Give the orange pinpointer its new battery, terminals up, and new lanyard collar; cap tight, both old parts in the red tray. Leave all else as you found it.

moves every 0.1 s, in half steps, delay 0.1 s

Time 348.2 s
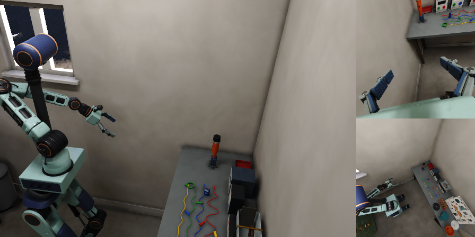C531 R407733598571568517516508402138e284650552

hold
R500496503503500500500
R503490510508502496500
R505476521516504492500
R508460533525508489500
R509450539532508486500
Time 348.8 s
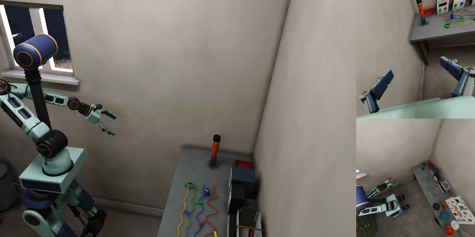C531 R408729601574564521514516402138e283651551

R508444540535508486500
R505442538535506486500
R502440538535504486500
R500436537535504489500
R498434536535504489500
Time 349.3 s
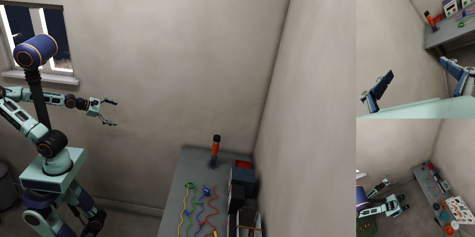C531 R409714612583545534512545412138e277657549

R496432536537504487500
R492430534535502489500
R491426533537500490500
R490424530537500490500
R489422529537500490500e491512491
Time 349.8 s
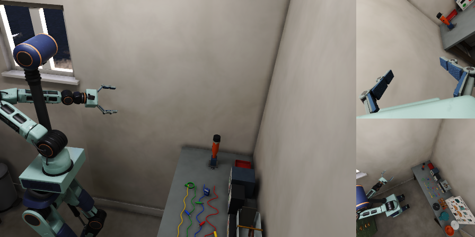C531 R408694621587523544515572432138e274662546

R483418530537498490500e489518495
R483416527537498490500e489516495
R482414524537498490500e492514497
R480414520534498490500e490520500
R479408519536498492500e489522505
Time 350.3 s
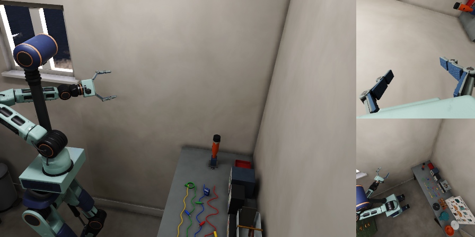C531 R403671629587499549523589461138e271666545

R477408515536498492500e497506500
R477406511536498492500e511472485
R478402506539498491500e514460481
R476402502538498493500
R474398501538500493500
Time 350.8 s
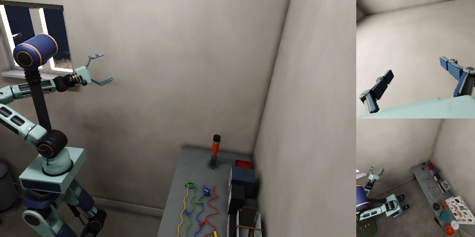C531 R397645632586476546530595494138e271665543

R475398494538500493500
R477396488538500493500
R477396484539500494500
R478398479538500495500
R477398474538502495500
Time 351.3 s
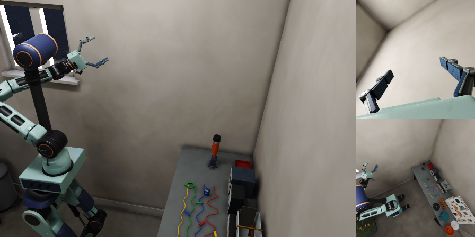C531 R391616629584458534534590528138e273662543

R479400465538502495500
R481402461537502497500e510488510
R483404455537504500500e512484507
R481408451536504502500e516476502
R481410444538504503500e520472497
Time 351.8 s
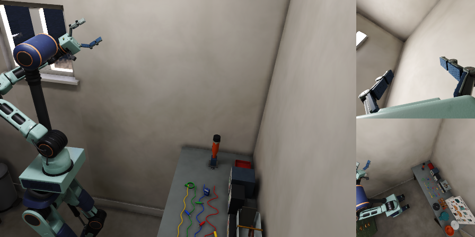C531 R385589619584448515536574557138e276657544

R482414440539502504500e522470494
R483420438538502505500e521468491
R482422433537502507500
R481426427536500509500
R481432424535500510500
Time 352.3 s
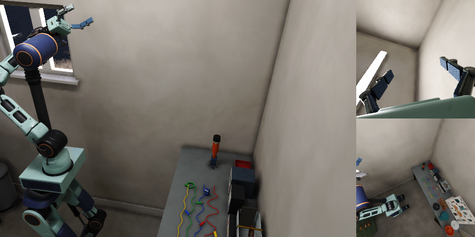C531 R380566602588453495532552579138e282647541

R479438420535498510500
R478444417533496512500
R477452409535496513500
R479464403534496515500
R483478398534496515500
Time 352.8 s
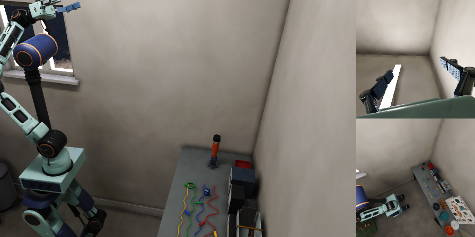C531 R374551578594468485524527593138e289638534

R489490393534496515500e514484453
R498504394533498516500e511488454
R508516394534500518500e508492459
R515526397534502518500e504496461
R523536400533504519500e504498464
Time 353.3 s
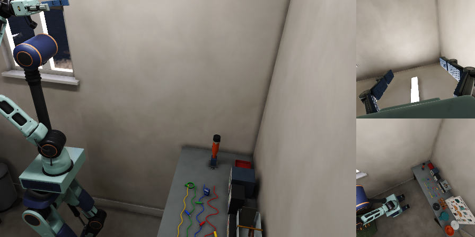C531 R373551549598488482518499598138e292634521

R534542406533506519500e504498468
R539548412530506520500e506498472
R546554420530508520500e508496476
R550560425532510521500
R556562434529510521500
